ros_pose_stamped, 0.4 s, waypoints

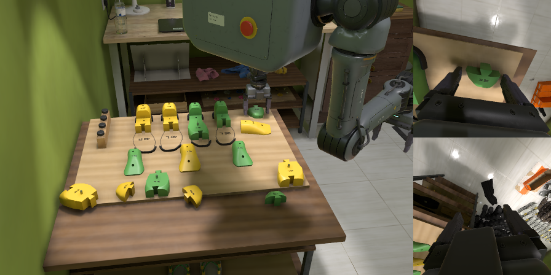R 425 -277 162, 0 0 -100, 0 -100 0, 94. L 471 301 37, 0 0 -100, 76 -65 0, 88. Base. Camera -768 -568 892, 61 57 -55, 68 -73 -1
right_pose: {position: {x: 0.4247, y: -0.2766, z: 0.1622}, orientation: {x: 1.000, y: 0.000, z: 0.000, w: 0.000}}
right_gripper: {position: 0.0940}
left_pose: {position: {x: 0.4708, y: 0.3009, z: 0.0371}, orientation: {x: -0.908, y: -0.419, z: -0.001, w: 0.000}}
left_gripper: {position: 0.0878}
base: {forward: 0.0000, left: 0.0000, turn_left: 0.000}

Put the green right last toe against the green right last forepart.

right_pose: {position: {x: 0.4247, y: -0.2765, z: 0.1623}, orientation: {x: 1.000, y: 0.000, z: 0.000, w: 0.000}}
left_pose: {position: {x: 0.4715, y: 0.3004, z: 0.0371}, orientation: {x: -0.908, y: -0.419, z: -0.001, w: 0.000}}
left_gripper: {position: 0.0607}
base: {forward: 0.0000, left: -0.0001, turn_left: 0.000}
